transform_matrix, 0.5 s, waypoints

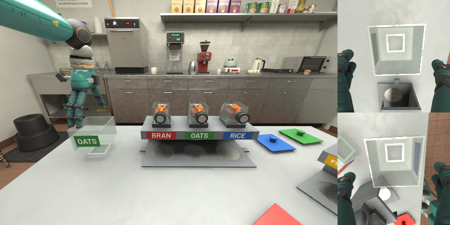R 331 -651 172, 0 0 -100, -100 5 0, 126, tips 0 -75 145, 12 74 146, -12 74 146. L 589 272 173, 0 9 -100, 100 -5 0, 126, tips 0 75 146, 12 -74 146, -12 -74 147. Base. Head 0 23. Camera 201 0 339, 92 0 -39, 0 -100 0
right matrix: -0.055 -0.998 0.003 0.331 -0.998 0.055 0.004 -0.651 -0.004 -0.003 -1.000 0.172; gripper: 0.126; thumb: 0.000 -0.075 0.145; index: 0.012 0.074 0.146; middle: -0.012 0.074 0.146
left matrix: 0.054 0.999 0.002 0.589 0.995 -0.054 0.086 0.272 0.086 -0.002 -0.996 0.173; gripper: 0.126; thumb: 0.000 0.075 0.146; index: 0.012 -0.074 0.146; middle: -0.012 -0.074 0.147
base: 0.000 0.000 0.000
head: 0.000 0.399

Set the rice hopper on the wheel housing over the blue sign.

right matrix: -0.055 -0.998 0.003 0.330 -0.998 0.055 0.002 -0.651 -0.003 -0.003 -1.000 0.172
left matrix: -0.039 0.999 0.000 0.594 0.999 0.039 0.003 0.280 0.003 0.000 -1.000 0.171; thumb: 0.000 0.075 0.145
base: 0.000 0.000 -0.001
